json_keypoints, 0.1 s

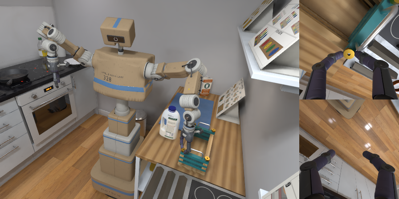R 294 -312 331, 1 0 -100, 80 61 0, 62, tips 0 -40 146, 0 39 147. L 339 550 128, 0 0 -100, 85 53 0, 22, tips 0 20 146, 0 -19 147. Base. Camera 1076 544 837, -83 -24 -50, -32 94 7
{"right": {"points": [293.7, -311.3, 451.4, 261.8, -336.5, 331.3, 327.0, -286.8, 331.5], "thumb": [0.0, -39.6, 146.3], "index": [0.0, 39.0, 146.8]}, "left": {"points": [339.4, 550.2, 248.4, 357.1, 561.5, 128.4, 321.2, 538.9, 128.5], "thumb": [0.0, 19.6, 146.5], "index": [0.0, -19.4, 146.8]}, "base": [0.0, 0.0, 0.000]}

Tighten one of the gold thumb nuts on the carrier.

{"right": {"points": [293.5, -311.0, 451.5, 261.6, -336.3, 331.4, 326.9, -286.6, 331.6], "thumb": [0.0, -39.5, 146.3], "index": [0.0, 38.7, 146.7]}, "left": {"points": [339.4, 550.9, 248.6, 349.7, 558.5, 128.5, 328.5, 543.0, 128.6], "thumb": [0.0, 13.6, 144.5], "index": [0.0, -10.4, 143.8]}}
